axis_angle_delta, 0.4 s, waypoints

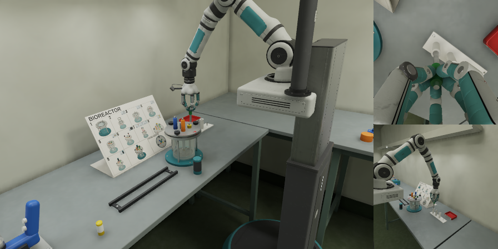R 573 -13 174, 0 0 -100, -34 -94 0, 13, tips 0 -14 147, 14 -5 146, 9 12 147, -9 12 147, -13 -4 147. Base. Camera -311 1147 673, 57 -73 -38, -79 -61 -4

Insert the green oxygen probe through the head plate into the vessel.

position: 0.0 0.0 4.6; gripper: 0.0; thumb: 0.0 1.3 -0.7; index: -1.7 0.6 -1.1; middle: -1.3 -1.7 -1.3; ring: 1.2 -1.5 -1.2; little: 1.8 0.6 -1.2
base: 0.0 0.0 0.0
